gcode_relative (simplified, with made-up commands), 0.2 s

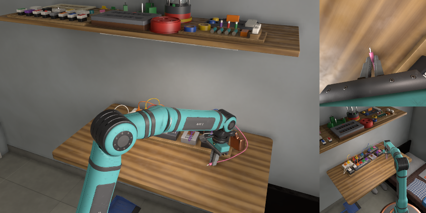R 721 -205 15, -12 7 -99, 48 88 0, 9. Base. Camera -248 -594 864, 71 52 -48, 59 -81 1

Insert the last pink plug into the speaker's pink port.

G91 G1 X0.2 Y-0.1 Z4.8 A0.0 B0.0 C0.0 S0.5
